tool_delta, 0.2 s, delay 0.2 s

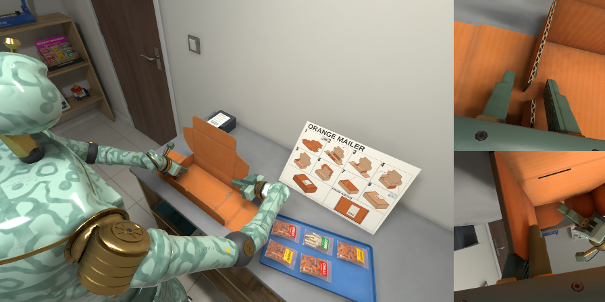R 54 775 583, -72 40 56, -63 -4 -78, 3. L -192 807 683, 40 77 50, 78 0 -62, 34. Base. Camera 1657, 2 71 70, 100 -2 0

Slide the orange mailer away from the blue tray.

R500500500500500500497 L502502510500501500500 B500500500
